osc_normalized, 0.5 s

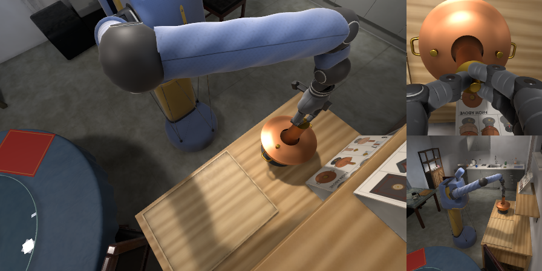R 798 130 339, 7 12 -99, 1 99 13, 0, tips 0 -15 176, 15 1 174, -15 14 178. Base. Camera 869 -348 978, -37 20 -91, 61 79 -8

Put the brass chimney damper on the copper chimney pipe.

[0.002, -0.002, 0.051, 0.000, 0.000, 0.000, 0.94, 0.000, -0.081, 0.023, 0.000, 0.025, 0.002, 0.000, 0.115, 0.036, 0.000, 0.000, 0.000]
